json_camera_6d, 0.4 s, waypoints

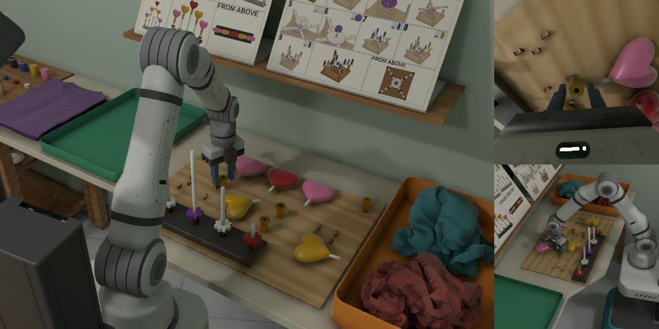R -67 39 1451, -2 82 57, 81 -32 49, 41. Base. Camera 1685, 2 -82 -57
{"arm": {"position": [-0.067, 0.039, 1.451], "rotation": [-0.587, -0.471, 0.658, 0.809, -0.318, 0.494], "gripper": 0.041}, "base": [0.000, 0.000, 0.000]}

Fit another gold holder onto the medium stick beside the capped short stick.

{"arm": {"position": [-0.067, 0.038, 1.450], "rotation": [-0.587, -0.471, 0.658, 0.809, -0.318, 0.494], "gripper": 0.001}, "base": [0.000, 0.000, 0.000]}
